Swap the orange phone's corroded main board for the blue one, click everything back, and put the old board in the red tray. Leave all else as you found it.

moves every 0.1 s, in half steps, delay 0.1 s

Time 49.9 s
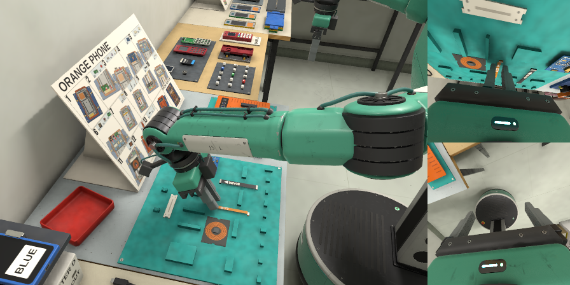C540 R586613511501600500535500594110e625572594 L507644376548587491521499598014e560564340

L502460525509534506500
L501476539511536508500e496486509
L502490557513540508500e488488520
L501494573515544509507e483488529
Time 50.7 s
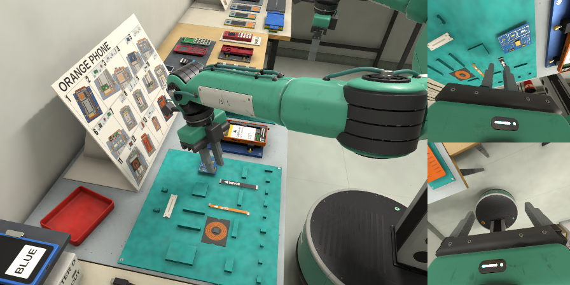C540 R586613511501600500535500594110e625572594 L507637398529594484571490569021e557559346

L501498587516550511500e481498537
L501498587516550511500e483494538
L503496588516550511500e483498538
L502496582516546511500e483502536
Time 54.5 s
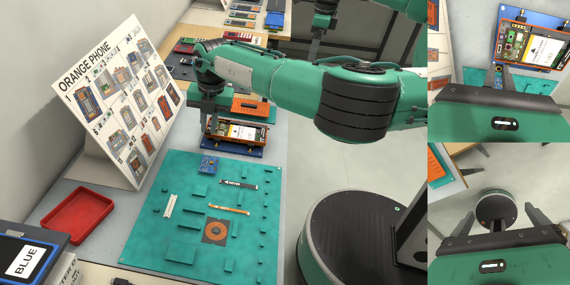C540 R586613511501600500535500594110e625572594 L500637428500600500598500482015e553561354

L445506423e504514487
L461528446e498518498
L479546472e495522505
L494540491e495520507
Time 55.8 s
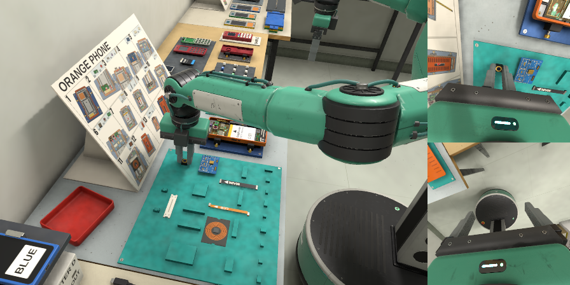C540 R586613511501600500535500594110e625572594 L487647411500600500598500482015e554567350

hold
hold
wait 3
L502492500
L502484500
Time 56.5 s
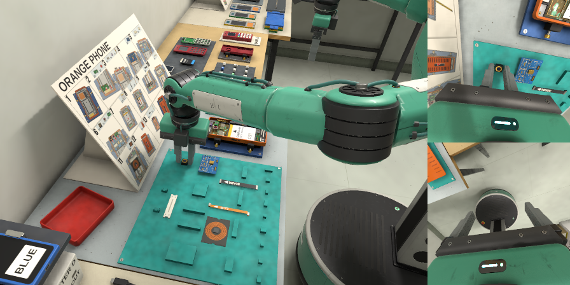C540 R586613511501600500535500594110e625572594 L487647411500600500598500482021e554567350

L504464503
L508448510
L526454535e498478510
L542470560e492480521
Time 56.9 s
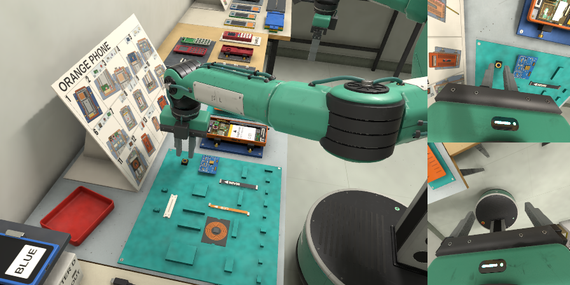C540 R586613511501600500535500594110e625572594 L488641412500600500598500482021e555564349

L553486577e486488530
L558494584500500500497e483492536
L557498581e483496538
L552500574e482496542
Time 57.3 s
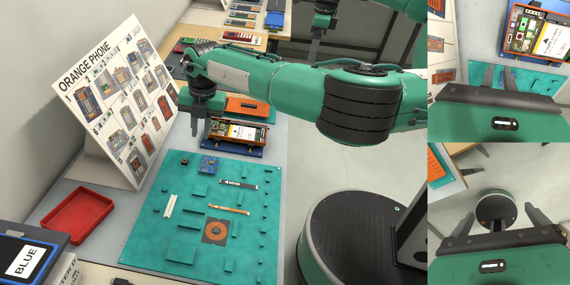C540 R586613511501600500535500594110e625572594 L498637427500600500598500482019e553560354

L539506554
L526508535
L514506515
L505502505
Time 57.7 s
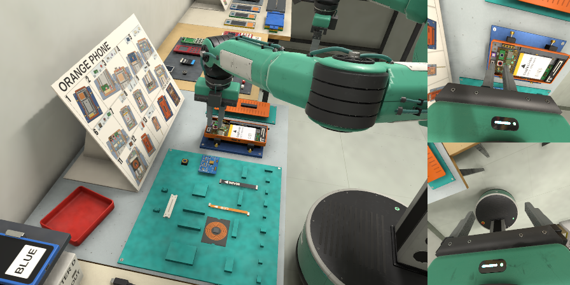C540 R586613511501600500535500594110e625572594 L507638440500600500598500482018e550560360

hold
hold
L500506500498500500500
L500514498
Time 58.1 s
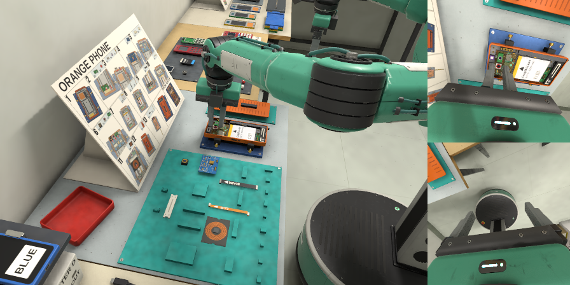C540 R586613511501600500535500594110e625572594 L507639440500600500598500482018e550560360

L502512498
L502506498
hold
hold
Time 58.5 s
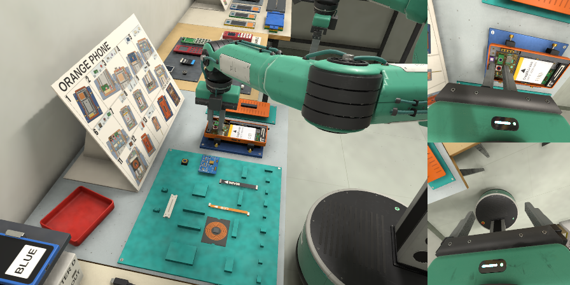C540 R586613511501600500535500594110e625572594 L507641440500600500598500482018e550561361

L502498500500502500482
hold
L502498500
hold
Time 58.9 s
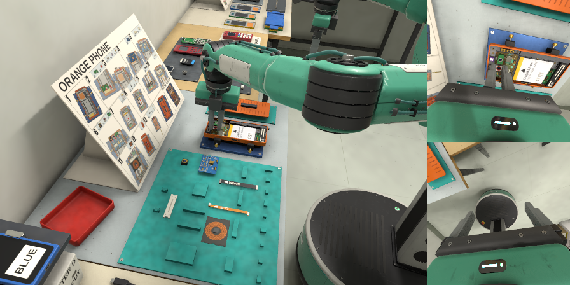C540 R586613511501600500535500594110e625572594 L507641440500600500598500481012e550561361

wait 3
L502494500
L502490500
L502486500
L502484500
L502482500
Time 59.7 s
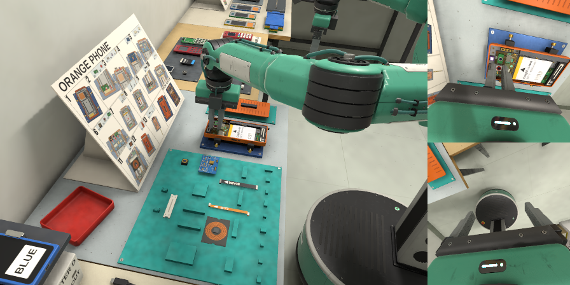C540 R586613511501600500535500594110e625572594 L506640440500600500598500481012e550561361

L502484500
L502488500
hold
hold
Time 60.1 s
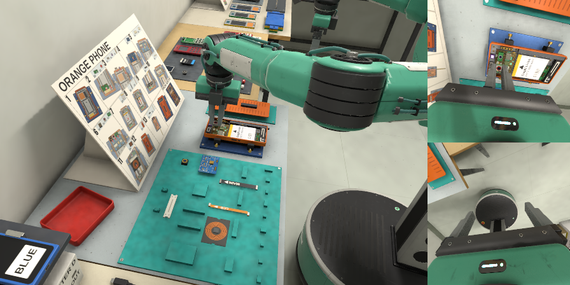C540 R586613511501600500535500594110e625572594 L506637440500600500598500481012e550560361

hold
L489498482
L472496462e504502489
L457496444e507502481
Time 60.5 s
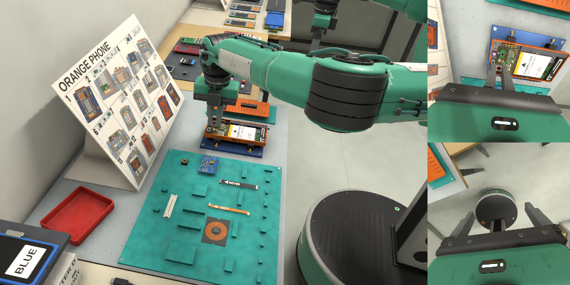C540 R586613511501600500535500594110e625572594 L503637436500600500598500481012e551560359

L448498430e508506479
L443502423e508512479
L444508427500498502500e505514485
L463528449
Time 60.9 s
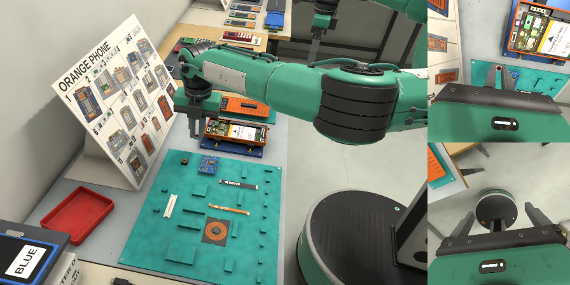C540 R586613511501600500535500594110e625572594 L492637422501600500598499481012e553561355

L482544474
L494540491
L500526500
L504514501500500500500
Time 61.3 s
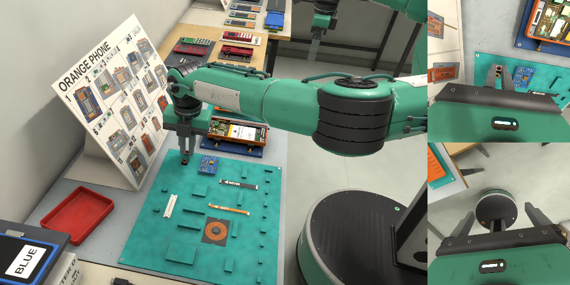C540 R586613511501600500535500594110e625572594 L488646417500600500598500482012e553566353

L504508501
hold
L502502502
hold
hold
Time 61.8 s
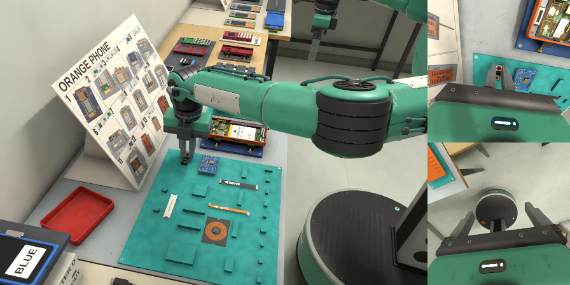C540 R586613511501600500535500594110e625572594 L488647417500600500598500482012e552567354

L502500500
L502498500500500500510
L502498500500500500506
hold
hold
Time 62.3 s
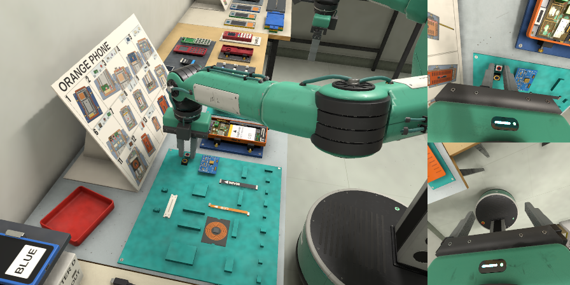C540 R586613511501600500535500594110e625572594 L488648417500600500598500482018e552567354

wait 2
L502492500
L502484500
L504464503
L508450510e501476504
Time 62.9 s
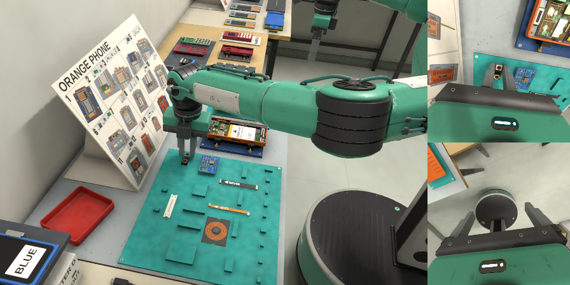C540 R586613511501600500535500594110e625572594 L488646417500600500598500482018e552566353

L525454533e498474512
L542470558e492482523
L551486576e486490534
L557494581e482494542
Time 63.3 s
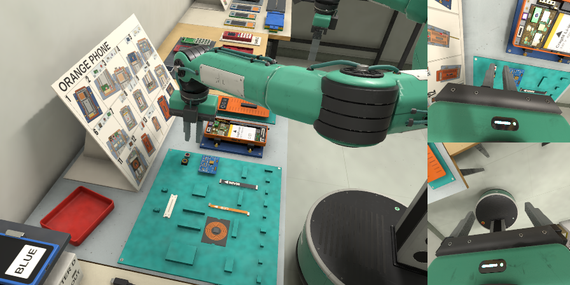C540 R586613511501600500535500594110e625572594 L494637426500600500598500482018e552561357

L555498579e484492542
L552500572
L539506554
L525510533
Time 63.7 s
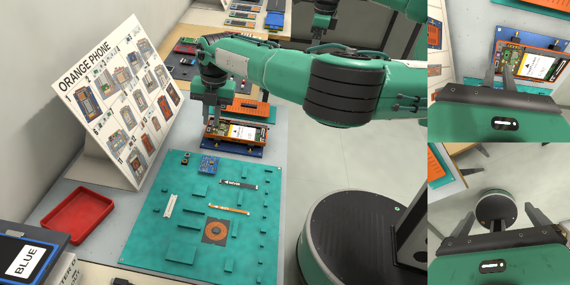C540 R586613511501600500535500594110e625572594 L504637441500600499598500482018e550559363

L512506514
L505500505
hold
hold
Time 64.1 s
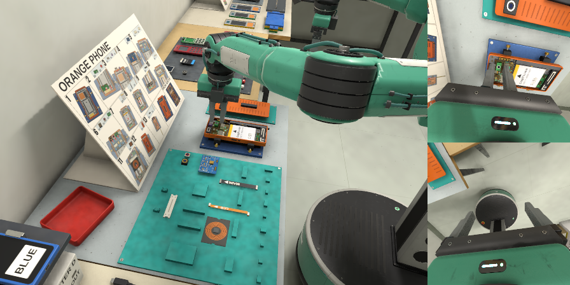C540 R586613511501600500535500594110e625572594 L508639445500600500598500482018e549560365

L502506500
L502514498
L502512498
L502506500
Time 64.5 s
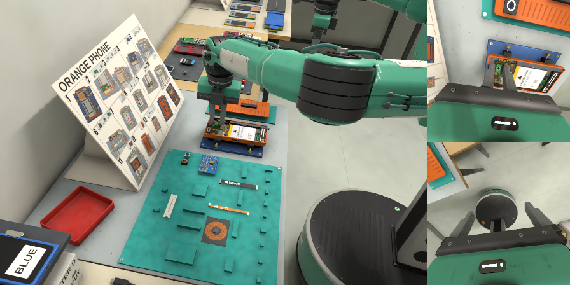C540 R586613511501600500535500594110e625572594 L508641445500600500598500482018e548561365

hold
hold
L502498500498500500482
hold
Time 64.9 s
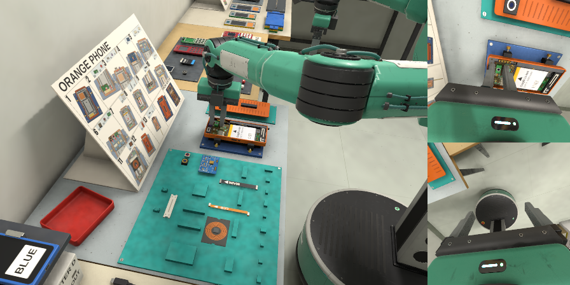C540 R586613511501600500535500594110e625572594 L508642446500600500598500482018e548561365

hold
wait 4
L502494498
L502490498
L502484498
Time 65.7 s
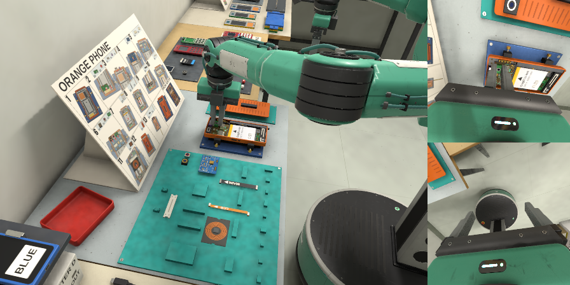C540 R586613511501600500535500594110e625572594 L508641446501600499598499482010e548561366

L502484500
L502484500
L502484500
L502488500
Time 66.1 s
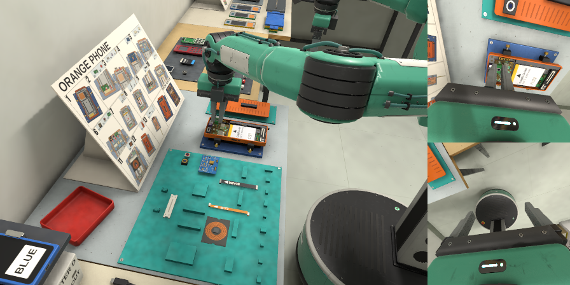C540 R586613511501600500535500594110e625572594 L508638445501600499598499482010e548560365

hold
hold
L502496480
L502494456e512496468
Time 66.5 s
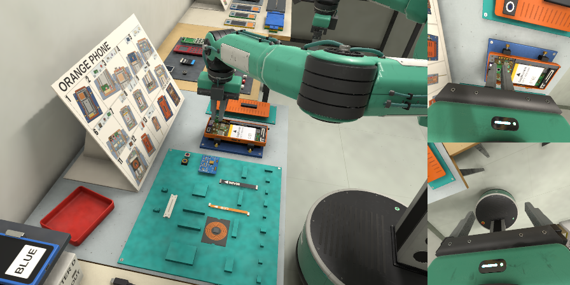C540 R586613511501600500535500594110e625572594 L508637444500600499598499482010e549560364

L505496430502500500500e522496445
L505498414
L505498405
L503496405
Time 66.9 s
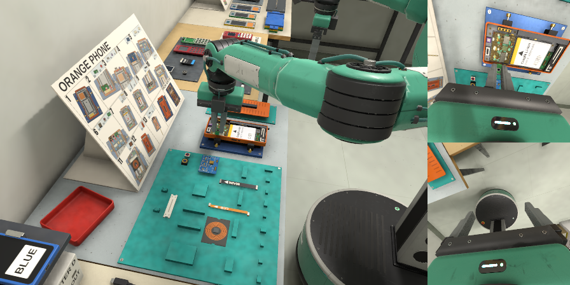C540 R586613511501600500535500594110e625572594 L508637426500600500598500482010e556560349

L503498405e538506436
L505498403e542506436
L505496403e544510439
L505498405500500500500e545510443
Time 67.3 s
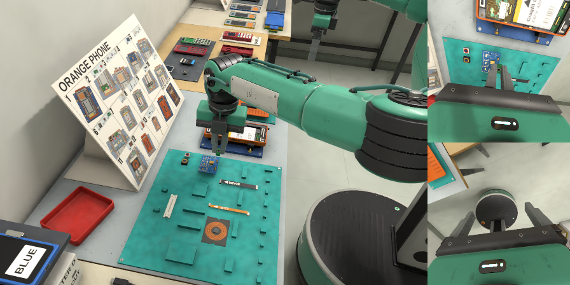C540 R586613511501600500535500594110e625572594 L509637405500600500598500481010e566562334

L502504407
L503510415
L502528441
L503544472
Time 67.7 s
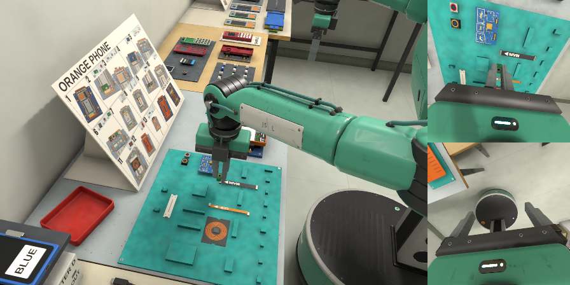C540 R586613511501600500535500594110e625572594 L509639388500600501598500482010e573564325

L501540492
L502526500
L502514502
L502508500
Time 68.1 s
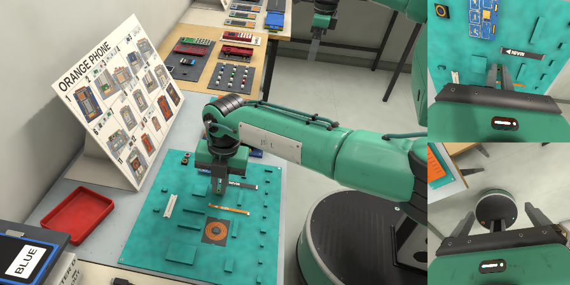C540 R586613511501600500535500594110e625572594 L509647386501600500598499482010e574568324

hold
L504502501
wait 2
L504500501
L504500501500500500510
L504500501500500500507
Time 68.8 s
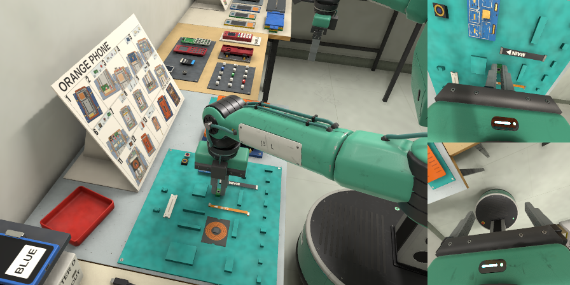C540 R586613511501600500535500594110e625572594 L509647386500600500598500482010e574568324

L502498500
hold
hold
hold
L504490503
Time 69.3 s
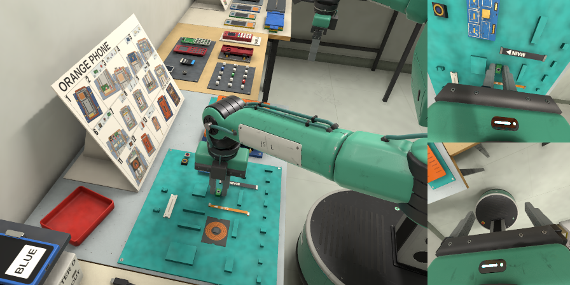C540 R586613511501600500535500594110e625572594 L509648386500600500598500482017e574568324

L504480503
L501462504e500484502
L502446513
L504454545
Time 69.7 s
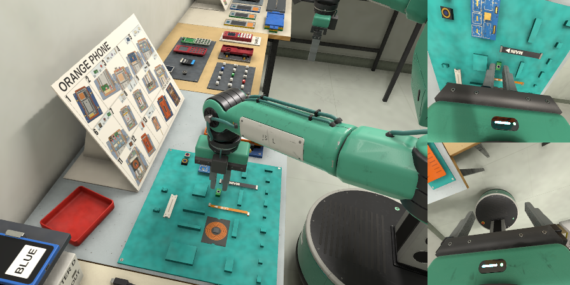C540 R586613511501600500535500594110e625572594 L509640387500600500598500481017e574565324

L504472580
L504488600e446482561
L506496605e445480569
L505498607
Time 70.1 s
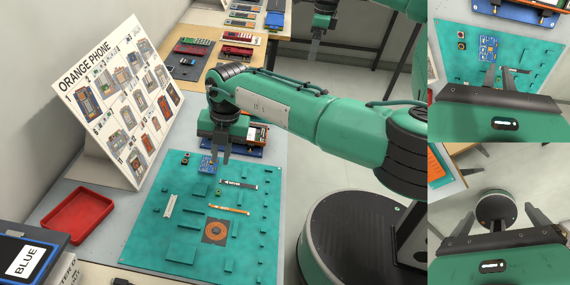C540 R586613511501600500535500594110e625572594 L509637407500600500598499481017e565561335

L506496605
L506498603
L505500594e458492576
L505506572
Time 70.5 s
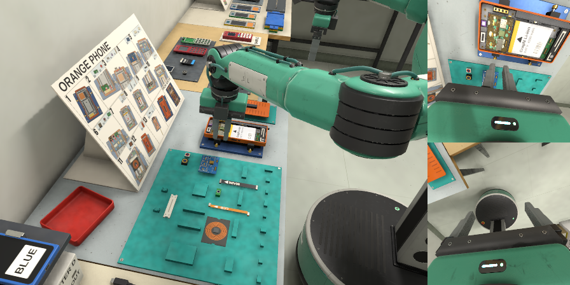C540 R586613511501600500535500594110e625572594 L510637427500600500598500482017e557560347

L504508545500500500500
L502506521
L501500504
hold
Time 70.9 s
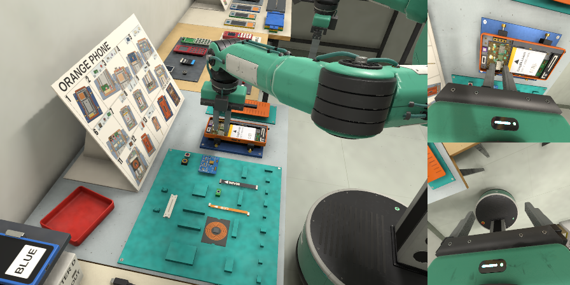C540 R586613511501600500535500594110e625572594 L510639436501600499598499482017e552560356

hold
L502510500
L502522498
L502518498
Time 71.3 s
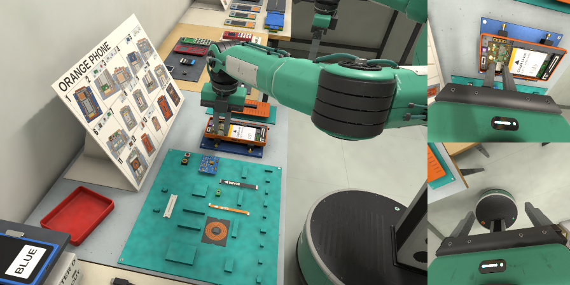C540 R586613511501600500535500594110e625572594 L510641435501600499598499481017e552561356

L502506500502500500500
L502500500
hold
hold
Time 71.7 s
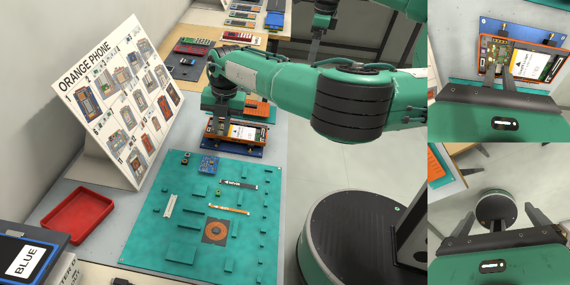C540 R586613511501600500535500594110e625572594 L510643435500600500598500481017e552562356

L502498500500500500483
hold
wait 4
L502496500
L502492500
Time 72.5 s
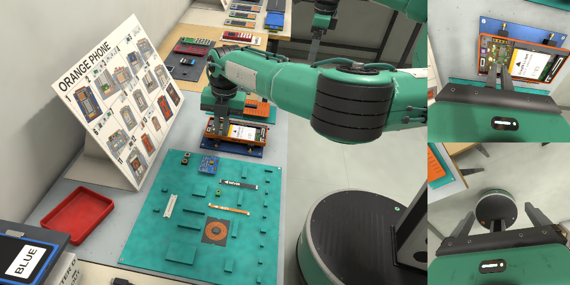C540 R586613511501600500535500594110e625572594 L510643435501600500598500481010e552562356

L502488500
L502484500
L502484500
L502482498
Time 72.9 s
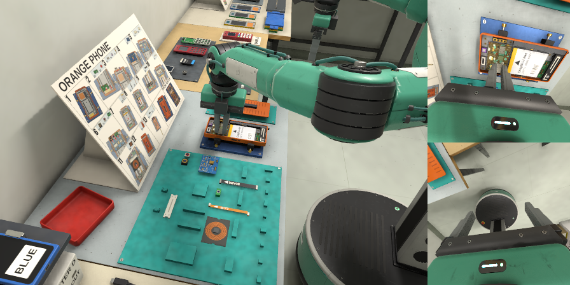C540 R586613511501600500535500594110e625572594 L510640436501600500598500481010e552561355

L502486498
L502492500
hold
hold
hold
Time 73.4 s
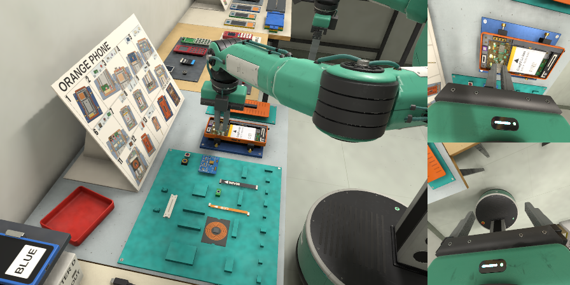C540 R586613511501600500535500594110e625572594 L510638435501600500598499481010e552560355

L507496483
L515494462e516494470
L521496439
L526498421
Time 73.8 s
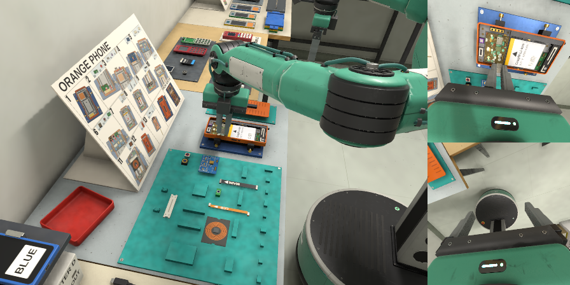C540 R586613511501600500535500594110e625572594 L513638428500600500598500481010e556560348

L527504416
L526512421
L517528448
L511542475e506512491
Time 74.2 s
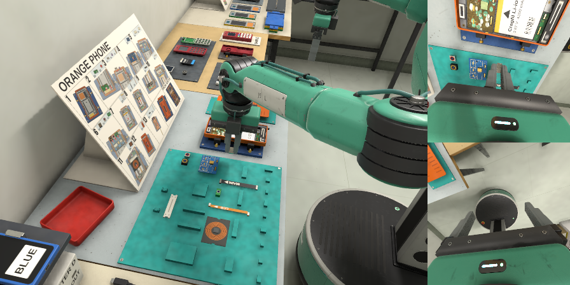C540 R586613511501600500535500594110e625572594 L517641412500600501598500481010e565563334

L505540493
L502524500500500502500
L502514500
L502508500
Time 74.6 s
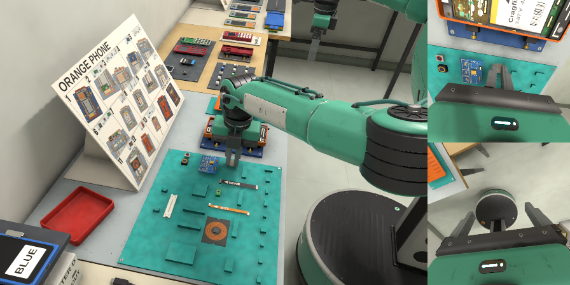C540 R586613511501600500535500594110e625572594 L518648411500600500598500481010e564565335

hold
L502502502
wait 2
L502500500
L502498500500500500510
L502498500500500500507
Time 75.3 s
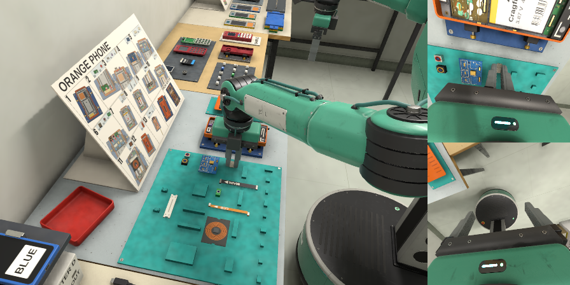C540 R586613511501600500535500594110e625572594 L518648411500600500598500481010e564565335

hold
hold
hold
hold
L502488502
